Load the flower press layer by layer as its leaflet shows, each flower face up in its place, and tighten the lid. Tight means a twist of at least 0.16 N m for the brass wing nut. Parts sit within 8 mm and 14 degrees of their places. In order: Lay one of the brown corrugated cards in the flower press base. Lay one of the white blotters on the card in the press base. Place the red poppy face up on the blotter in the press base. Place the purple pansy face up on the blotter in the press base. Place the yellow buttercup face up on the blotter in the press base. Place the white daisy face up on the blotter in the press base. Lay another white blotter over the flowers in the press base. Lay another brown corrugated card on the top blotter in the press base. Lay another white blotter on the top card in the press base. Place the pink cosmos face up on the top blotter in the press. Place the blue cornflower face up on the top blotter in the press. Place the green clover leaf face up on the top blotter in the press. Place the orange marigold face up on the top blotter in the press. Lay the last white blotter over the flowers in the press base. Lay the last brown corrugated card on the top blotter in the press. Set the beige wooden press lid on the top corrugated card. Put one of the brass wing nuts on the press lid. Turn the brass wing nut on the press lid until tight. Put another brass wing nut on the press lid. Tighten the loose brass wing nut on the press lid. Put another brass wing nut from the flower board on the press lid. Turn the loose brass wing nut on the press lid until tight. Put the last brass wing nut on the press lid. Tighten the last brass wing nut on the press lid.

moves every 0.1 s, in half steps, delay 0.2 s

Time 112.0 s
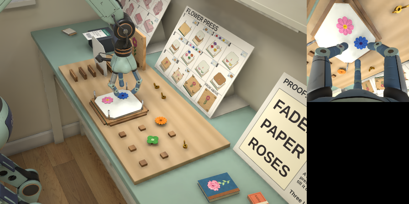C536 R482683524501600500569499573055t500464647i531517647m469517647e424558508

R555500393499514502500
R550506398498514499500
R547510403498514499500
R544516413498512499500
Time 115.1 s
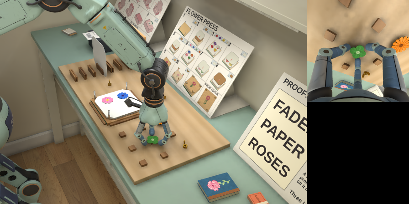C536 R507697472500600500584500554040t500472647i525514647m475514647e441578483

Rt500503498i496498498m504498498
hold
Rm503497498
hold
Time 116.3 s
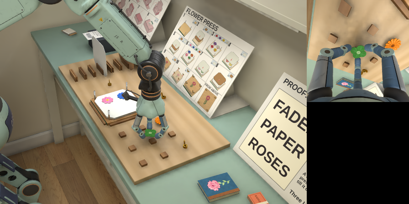C536 R502690478501600500585499552038t500474646i524514647m476513647e435568487

R429468573501510503500
R427482577502510501500
R425494578500510500500
R432506572499510502500
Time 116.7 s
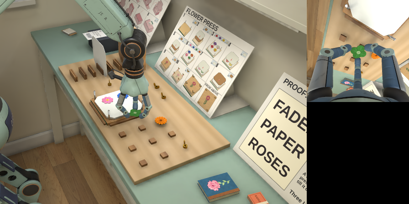C536 R487681493501600500589499545038t500474646i524514647m476513647e424556496

R446514559501508503500
R464518538501506503500
R482516517
R494510506
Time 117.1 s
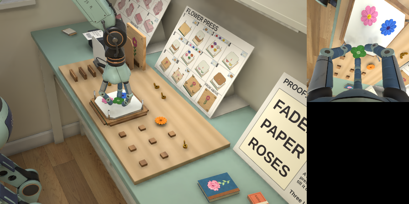C536 R474683508501600500592499540038t500473646i524514647m476513647e420553502

hold
R500500500
hold
hold
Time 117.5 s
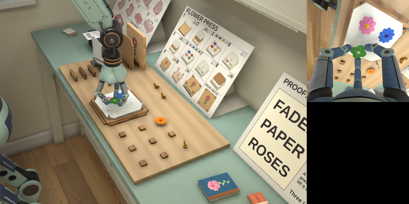C536 R472685509500600500592500539038t500474646i524514647m476513647e420553502

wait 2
R498510499500498500500
R499518497500496500500
R499526497500494500500
R499528497
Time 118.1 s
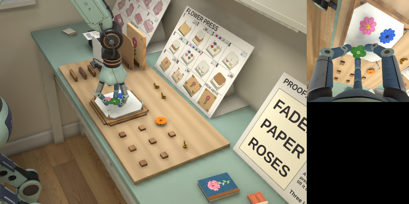C536 R472687509500600500591500540038t500474646i524514647m476513647e421554502

R498522499500498500500
R498512499t500502499i498498499m503498499
R500506500t500501500i499499500m501499500
R500502500t500499500i501501500m499501500
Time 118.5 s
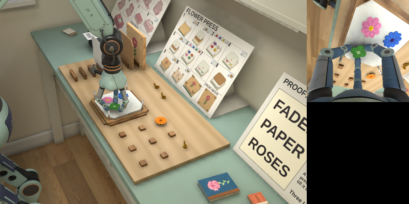C536 R472691508500600500591500542038t500473646i524514647m476513647e424557503

Rt500497500i503502500m497502500
Rt500496500i503502500m497502500
hold
hold
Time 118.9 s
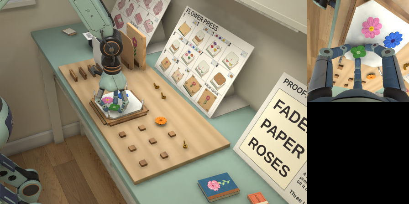C536 R472692508500600500591500542043t500471646i526515647m474515647e424557503

hold
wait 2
R500492500t500496500i504502500m496502500
R503482499
R511466497
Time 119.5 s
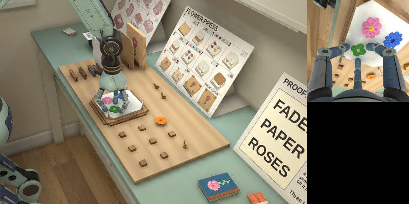C536 R472691509500600500591500542047t500468647i528516647m473516647e424557503

R523454494
R547460489
R575472483
R594486477500498500500
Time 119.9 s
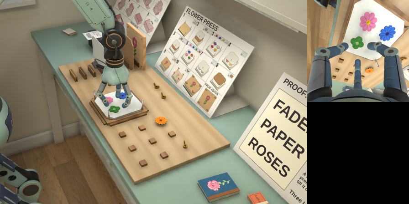C536 R478683507500600500591500542054t500465647i531517647m469517647e422554501

R604498474
R604504474
R599510476501500498500
R580522482
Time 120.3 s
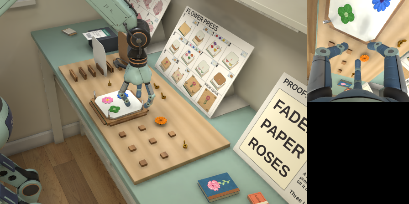C536 R499681502500600500590500543054t500465647i531518647m469517647e432565498

R561534487
R539532491
R518522496
R505512498
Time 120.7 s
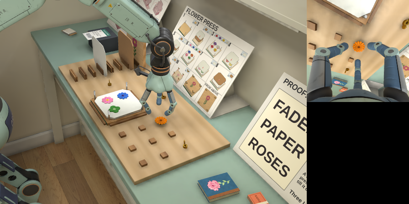C536 R513687498500600500590500543054t500465647i531518647m469517647e441577496

hold
hold
hold
hold
hold
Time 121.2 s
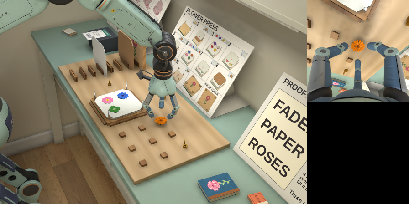C536 R514689498500600500590500543054t500465647i531518647m469517647e441578496

hold
R500510500
R500522500
R503534499
R503536499
R500528500
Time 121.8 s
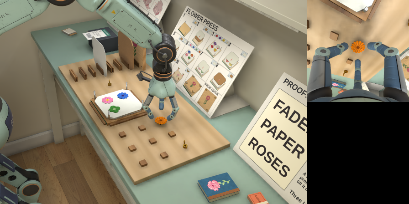C536 R514692498500600500590500543054t500465647i531518647m469517647e443581496

R500514500
R500506500
hold
hold
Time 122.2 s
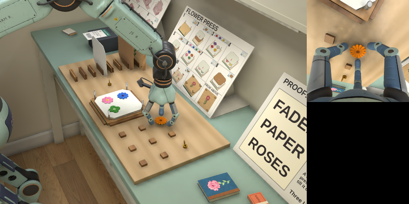C536 R514697498500600500590500543054t500465647i531518647m469517647e444583496

Rt500505500i495497500m505497500
hold
Rt500505500m505497500
Rt500505500i495497500m505497500
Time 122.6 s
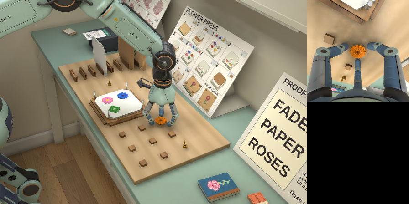C536 R514697498500600500590500543048t500468647i528516647m472516647e444583496

Rt500505500i495497500m505497500
Rt500505500i495497500m505497500
Rt500502499i496498498m504498498
hold
hold
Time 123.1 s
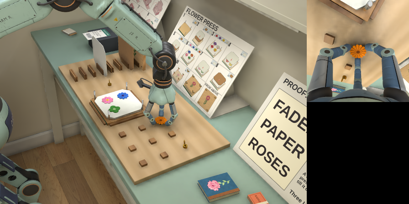C536 R514697498500600500590500543040t500472647i525514648m476514648e444583496

Rm503499499
hold
hold
R500492500
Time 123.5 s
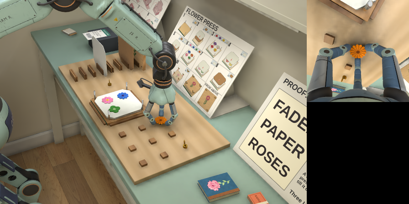C536 R514697498500600500590500543040t500472647i525514646m476513647e444583496

R497480501499502502500
R490456506499504502500
R481436515500508500500
R458436528500514500500
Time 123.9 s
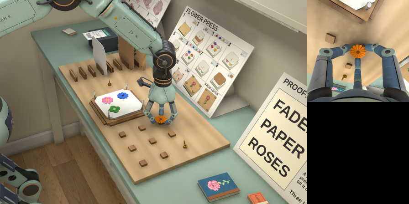C536 R513694498500600500591500542040t500472647i525514646m476514647e442580497

R439448538500520500500
R423470550499526502500
R413490556499532502500
R418506551499530502500
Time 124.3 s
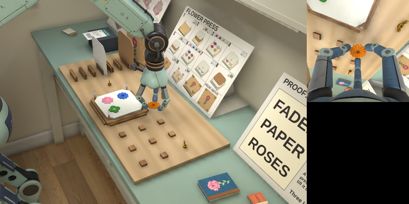C536 R503681505501600500595499531040t500472647i525514646m476514647e432566501

R432514543502524501500
R458518528502514501500
R482518513
R495512504499502502500
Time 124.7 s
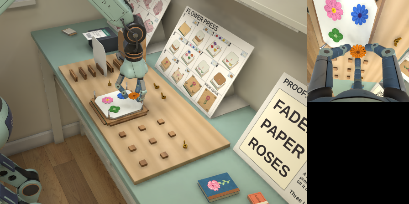C536 R487683516501600500599499511040t500472647i525514646m476514647e426559505

hold
hold
hold
hold
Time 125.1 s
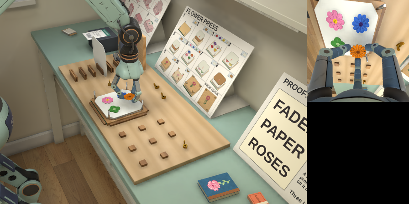C536 R486685516500600500600500509040t500472647i525514646m476514647e427560506

R500500500i498498499
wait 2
R500508500
R501518498
R499526497
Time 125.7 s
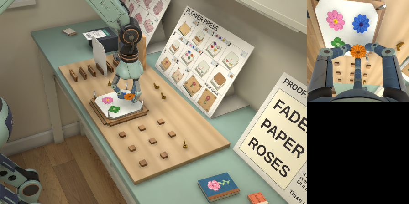C536 R486685516500600500600500509040t500472647i525514646m476514647e427561506

R499528497
R501522498
R500512500i497499499m502498499
R500506500t500501500i499500500m501499500
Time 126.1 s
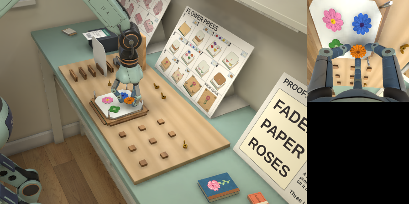C536 R486691516500600500600500509040t500472647i525514646m476514647e430563506

Rt500499500i501501500m499501500
R500500500t500496500i503501500m497502500
Rt500496500i503502500m497502500
Rm497502500
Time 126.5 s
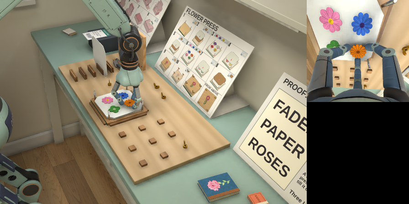C536 R486692516500600500600500509042t500471647i526514647m475514647e430564506

Ri501501500
hold
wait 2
R499492502t500512500i490494500m511494500
R496482507502502501500
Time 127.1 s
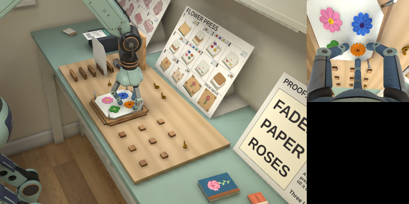C536 R486692516500600500600500509049t500468647i528516647m472516647e430564506

R486468526505508503500t500513500i489494500m511494500
R474456549506516506500t500502499i497499499m503498499
R461450570509522509500t500503499i496498499m504498498
R452448585511526513500t500504500i496498500m505497500
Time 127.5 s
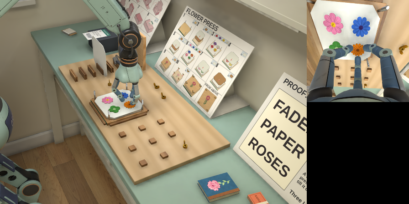C536 R484686520499600502600501505025t500480647i518510647m482510647e426560507

R447448592512530516500t500504500m504498500
R444448592514530516500t500504500i496498500
R444448592515528515500i497498499m503498499
R446446593513528514500t500499500i499500500m501500500
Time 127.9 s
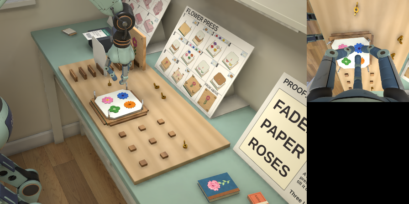C536 R473675539491599511598511485017t500484646i515508647m486508647e418554512

R448448593513528514500t500501500i498499499m503498499
R449448595515528515500t500500501i500500501m500500501
R453450593515526515500t500501500
R457454588513524514500
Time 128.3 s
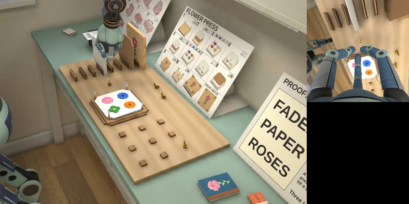C536 R461664559485596523592522467013t500484646i513507646m488507646e410549515

R469466567510516510500m499500500
R482480542508510506500
R492490519
hold
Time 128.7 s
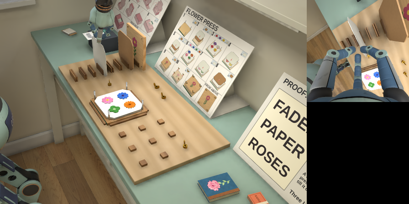C536 R453655576482593533584532456014t500485646i513508647m487507647e405547517

hold
hold
hold
hold
hold
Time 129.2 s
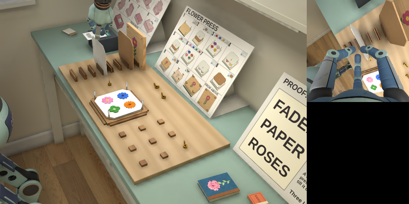C536 R452654578481592534583534455014t500485646i513508647m487507647e405547517

R502514501
R504528500
R505540498
R505544498499502502500
R503534499
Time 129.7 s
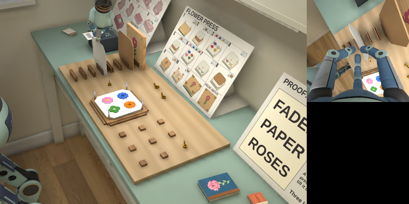C536 R453660578481592534583534455014t500485646i513508647m487507647e408549519

R500520500
hold
R500502500
Rt500504501i495497500m505498500
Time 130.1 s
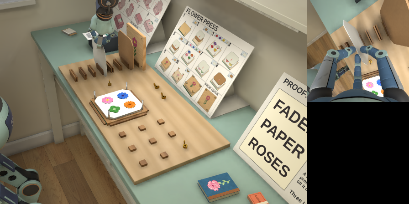C536 R453665578481592534582534454014t500485646i513508647m487507647e410551520

hold
Rt500505500i495497499m505497500
Rt500506499i494497499m505497499
Rt500506499i497498499m505497499
Rt500505500i499499500m501500500
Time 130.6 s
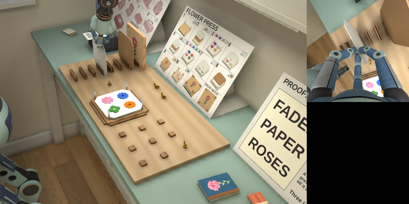C536 R453665578481592534582534454005t500489647i509505647m491505647e410551520

Rt500502498i495497497m504498498
Rt500505496i491495494m508496495
Rt500508495i487492492m512493493
Rm511494493
hold
